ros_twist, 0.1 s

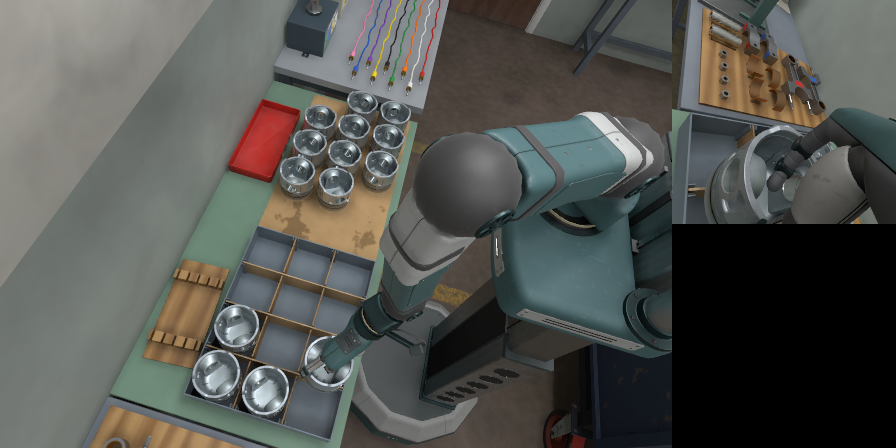R 337 274 187, 3 -7 -100, 66 75 -4, 59, tips 16 8 125, 20 50 120, 5 116 123. Base. Camera 391 491 1069, 3 -51 -86, -96 -27 12

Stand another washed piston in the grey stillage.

twist: {linear: {x: -0.007, y: 0.179, z: -0.054}, angular: {x: 0.03, y: -0.01, z: 0.28}}
gripper: {position: 0.044}
thumb: {thumb_x: 0.000, thumb_y: 0.000, thumb_z: 0.000}
index: {index_x: 0.000, index_y: 0.000, index_z: 0.000}
middle: {middle_x: 0.000, middle_y: 0.000, middle_z: 0.000}
cmd_vel: {linear: {x: 0.000, y: 0.000}, angular: {z: 0.00}}
